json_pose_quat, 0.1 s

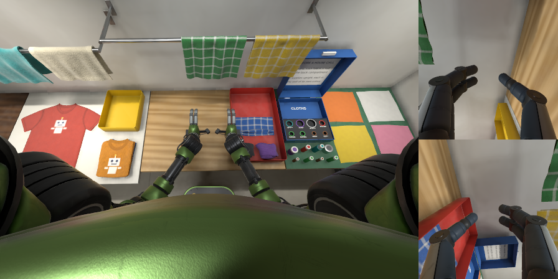R 552 -115 209, 100 0 -9, 9 0 100, 37, tips 0 -28 146, 12 27 147, -12 26 147. L 552 82 209, 100 1 -10, -10 0 -100, 37, tips 0 27 146, 12 -27 147, -12 -26 147. Base. Head 0 69. Camera 88 0 1015, 36 0 -93, 0 -100 0
{"right": {"position": [0.552, -0.115, 0.209], "rotation": [0.475, 0.522, 0.524, 0.477], "gripper": 0.037, "thumb": [0.000, -0.028, 0.146], "index": [0.012, 0.027, 0.147], "middle": [-0.012, 0.026, 0.147]}, "left": {"position": [0.552, 0.082, 0.209], "rotation": [0.478, -0.525, 0.522, -0.473], "gripper": 0.037, "thumb": [0.000, 0.027, 0.146], "index": [0.012, -0.027, 0.147], "middle": [-0.012, -0.026, 0.147]}, "base": [0.000, 0.000, 0.000], "head": [0.001, 1.199]}

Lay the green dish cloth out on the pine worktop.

{"right": {"position": [0.570, -0.115, 0.230], "rotation": [0.523, 0.475, 0.476, 0.524], "thumb": [0.000, -0.027, 0.146]}, "left": {"position": [0.569, 0.082, 0.230], "rotation": [0.526, -0.477, 0.474, -0.521]}, "head": [0.002, 1.197]}
